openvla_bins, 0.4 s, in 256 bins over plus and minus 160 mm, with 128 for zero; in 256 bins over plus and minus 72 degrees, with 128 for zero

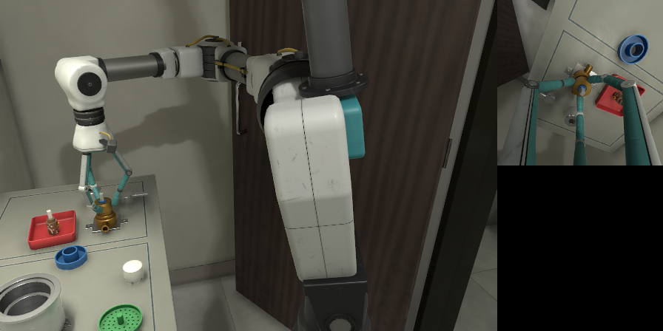R -336 89 936, 0 90 44, -96 11 -24, 32, tips 0 -18 198, 21 12 198, -22 13 198. Base. Camera 548, 0 -90 -44

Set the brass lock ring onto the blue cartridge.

127 127 127 128 201 164 24 128 128 128 128 128 128 128 128 128 128 128 128
